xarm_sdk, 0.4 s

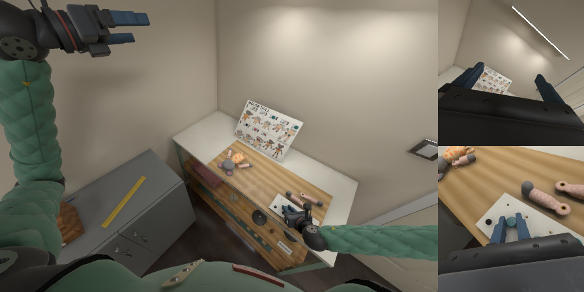R 465 -327 839, 78 13 -62, 16 -99 0, 21. L 579 246 1558, 76 -64 -7, -58 -73 37, 110. Base. Camera 140 5 1618, 69 5 -72, 7 -100 0
right.set_servo_cartesian([465.4, -327.4, 838.8, 179.8, -51.8, 9.6])
right.set_gripper_position(166)
left.set_servo_cartesian([579.3, 245.8, 1558.0, 100.9, -67.7, 40.0])
left.set_gripper_position(850)
base.move(0.0, 0.0, 0.0)

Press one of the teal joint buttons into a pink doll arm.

right.set_servo_cartesian([490.5, -305.3, 860.6, 180.0, -51.8, 13.2])
right.set_gripper_position(0)
left.set_servo_cartesian([579.1, 245.2, 1558.2, 100.7, -67.7, 40.1])
